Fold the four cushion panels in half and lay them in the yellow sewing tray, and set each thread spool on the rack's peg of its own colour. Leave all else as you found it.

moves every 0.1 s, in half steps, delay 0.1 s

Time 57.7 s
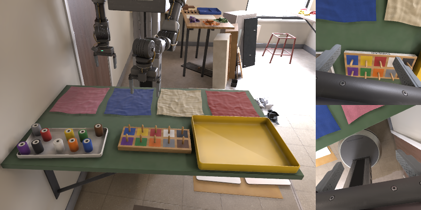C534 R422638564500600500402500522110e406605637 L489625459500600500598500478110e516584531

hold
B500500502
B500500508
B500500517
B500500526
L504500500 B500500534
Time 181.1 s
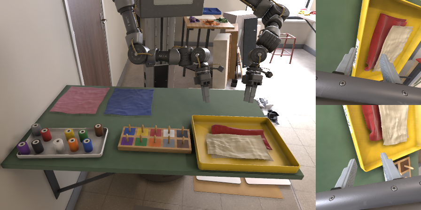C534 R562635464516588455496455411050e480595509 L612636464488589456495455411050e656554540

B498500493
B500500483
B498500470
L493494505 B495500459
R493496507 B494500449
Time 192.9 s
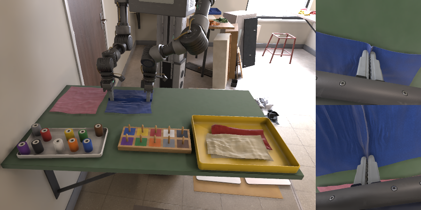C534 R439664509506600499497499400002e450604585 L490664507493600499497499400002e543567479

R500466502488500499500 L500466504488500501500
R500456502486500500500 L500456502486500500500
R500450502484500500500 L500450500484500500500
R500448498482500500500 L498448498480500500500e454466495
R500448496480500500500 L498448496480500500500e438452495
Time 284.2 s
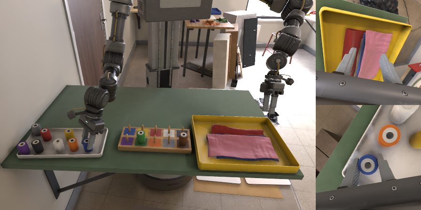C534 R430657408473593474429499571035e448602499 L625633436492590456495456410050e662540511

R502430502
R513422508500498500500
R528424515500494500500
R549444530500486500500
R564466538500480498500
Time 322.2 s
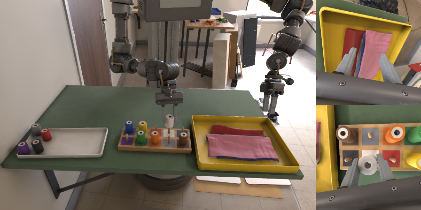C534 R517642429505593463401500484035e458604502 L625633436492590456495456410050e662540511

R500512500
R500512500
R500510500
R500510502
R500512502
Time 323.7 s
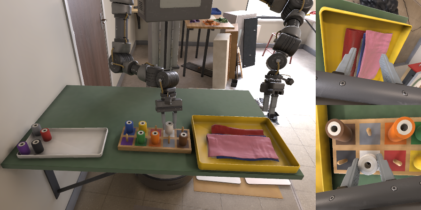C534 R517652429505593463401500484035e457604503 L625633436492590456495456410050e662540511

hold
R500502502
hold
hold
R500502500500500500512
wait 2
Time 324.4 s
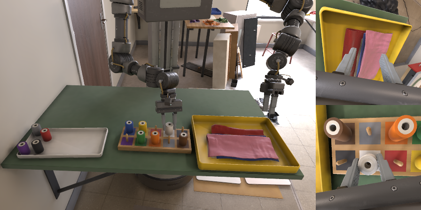C534 R517653429506593463401500484035e457604503 L625633436492590456495456410050e662540511

hold
hold
hold
R500486500
R500472500
R500458500
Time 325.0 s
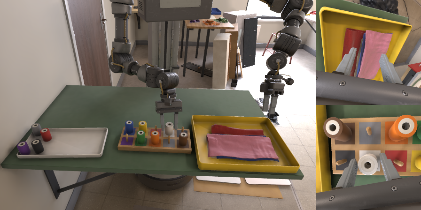C534 R517652429506593463401500484047e457604503 L625633436492590456495456410050e662540511

R496454500
R478452499500504500500
R454456498500510500500
R426470497500514500500
R408486495500516500500
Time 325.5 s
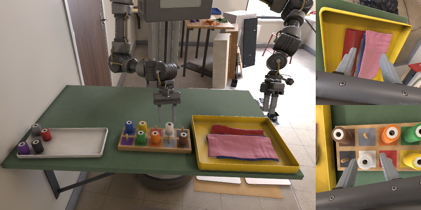C534 R513641429505593463401500487047e456604504 L625634436492590456495456410050e662540511

R400496496500518500500
R398500494500518500500
R398500494500518500500
R396500496500520502500
R394500495500520502500
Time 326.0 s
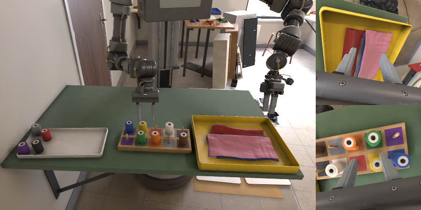C534 R491639428500593463400501500047e451606514 L625633436492590456495456410050e662540511

R392502495500518502500
R392502495500518500500
R390500495500518500500
R392500495500518502500
R390502495500520502500
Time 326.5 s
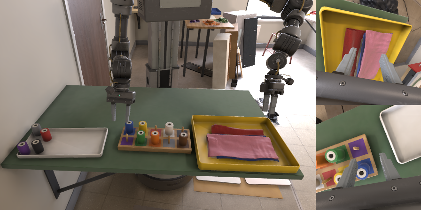C534 R461639427494593464402501518047e454607521 L625633436492590456495456410050e662540511

R390502493500520502500
R388502493500518500500
R390502493500518500500
R390502495500518502500
R392502495500518502500
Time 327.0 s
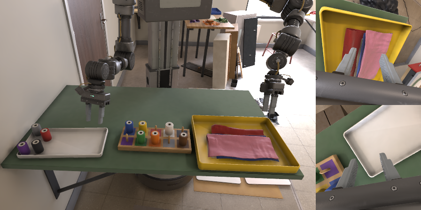C534 R434640425488593465406501534047e459607518 L625633436492590456495456410050e662540511

R394502495500518502500
R394502495500520500500
R394502493500520500500
R398504494500518502500
R404504497500516502500
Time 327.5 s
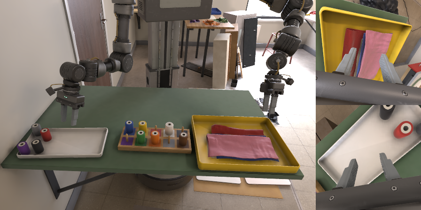C534 R407641424483593467412501548047e455605508 L625633436492590456495456410050e662540511

R414506498500516502500
R426510499500514500500
R440516499500512500500
R450522498500510500500
R462524497500508502500
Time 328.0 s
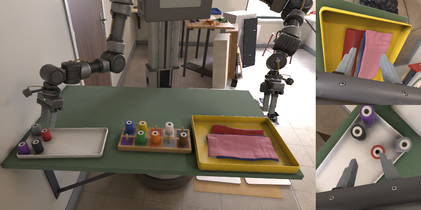C534 R386643423478593470419500559047e446602500 L625633436492590456495456410050e662540511

R472518499500506502500
R486510500
hold
hold
hold
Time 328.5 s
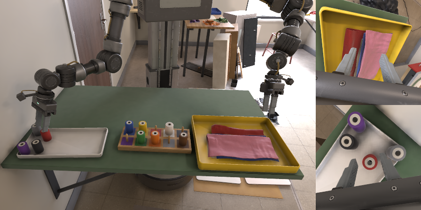C534 R380647423476593471422500562047e443601498 L625633436492590456495456410050e662540511

R502506502
R502516504
R502524504
R502528502
R502530500
R502530500
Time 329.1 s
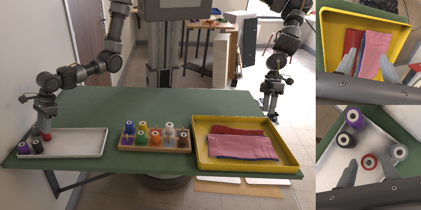C534 R380651424476593471422500562047e444601499 L625633436492590456495456410050e662540511

R500526500
R500522500
hold
hold
R500500502
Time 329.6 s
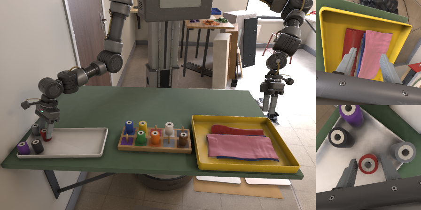C534 R380657424476593471422500562047e444601499 L625633436492590456495456410050e662540511

hold
hold
R500500500500500498497
hold
R500500500500500500500
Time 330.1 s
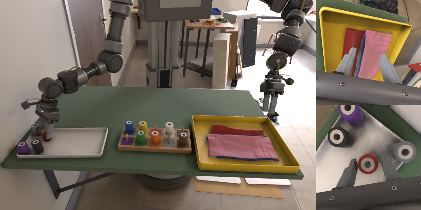C534 R380658424477593471422500563045e444601498 L625633436492590456495456410050e662540511

R500500500500500502497
hold
R500498500500500500497
hold
R500500500500500500497
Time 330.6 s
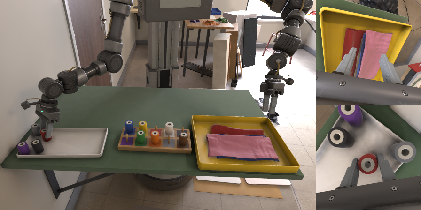C534 R380657424477593471422500562038e444601499 L625633436492590456495456410050e662540511

hold
R500500500500500500497
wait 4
R500488500
R500476500
R500464500
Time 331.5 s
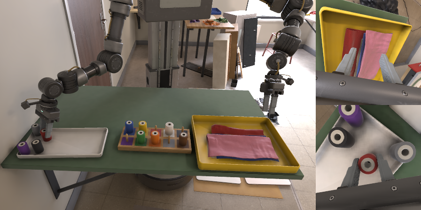C534 R380657424477593471422500562035e444601499 L625633436492590456495456410050e662540511

R500456502
R500446502
R504440500
R520436500500496498500
R540436501500490498500
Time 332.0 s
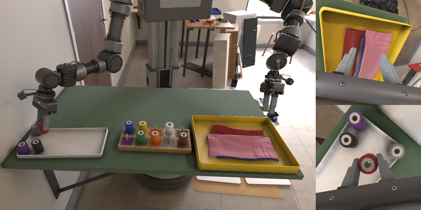C534 R381645424476593471422500562035e444601499 L625633436492590456495456410050e662540511

R562452503500486500500
R578474505500486500500
R586492504500486500500
R584498504500484500500
R586500504500484500500
